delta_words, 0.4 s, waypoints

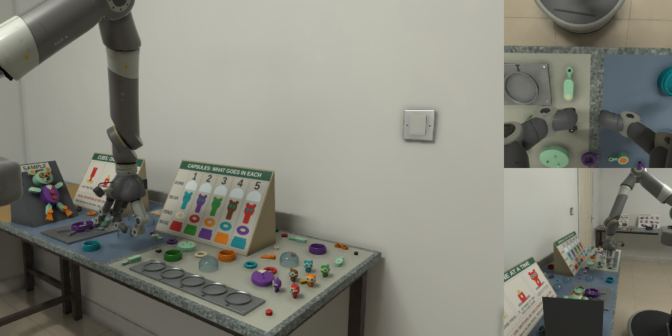R -354 364 1137, 0 100 1, -77 0 64, 24, tips 0 -25 158, 30 122 159, 0 23 160, -30 125 157. Base. Camera 441, 0 15 99, 100 -1 0

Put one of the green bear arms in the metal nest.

R right 21 down 10 near 29 tipaway 0 open 1t500500500i500503497m500500500r500500500 B500500500
